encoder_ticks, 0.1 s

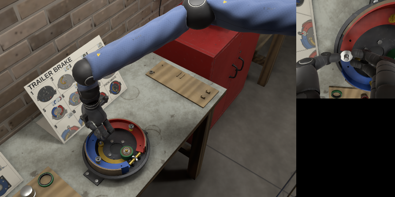R joints 85 7 -110 52 -70 8 -22, 964 -27 65, 0 1 -100, -94 35 0, 25, tips 0 -24 158, 15 23 160, -15 23 160. Torso joints 897. Base. Camera 519 645 1140, 21 -63 -74, -95 -30 -1
3016,2131,799,2638,1249,2141,1794,25,0,-24,158,15,23,160,-15,23,160,897,0,0,2048

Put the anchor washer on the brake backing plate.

3013,2129,798,2634,1251,2140,1793,10,0,-19,155,15,20,158,-15,20,158,897,0,0,2048
